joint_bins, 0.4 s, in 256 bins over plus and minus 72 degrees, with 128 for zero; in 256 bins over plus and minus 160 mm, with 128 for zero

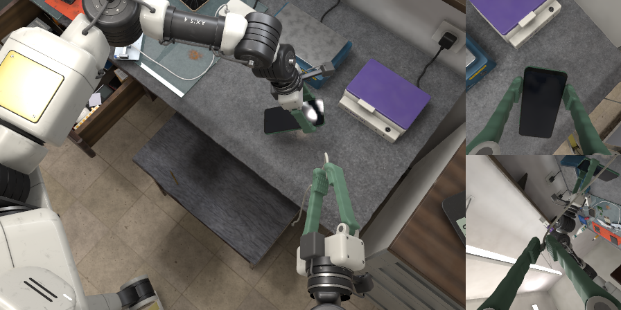R joints 125 36 -74 117 -30 -18 -132, 624 57 729, 49 85 -19, -57 14 -81, 9. L joints 131 39 -105 80 -57 3 -73, 762 290 404, 36 -21 -91, -45 -89 3, 75. Torso joints 361. Camera 406 -79 1416, 12 32 -94, 91 -41 -2

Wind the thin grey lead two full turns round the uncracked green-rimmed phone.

128 128 128 128 128 128 128 1 121 142 138 144 143 117 162 135 129
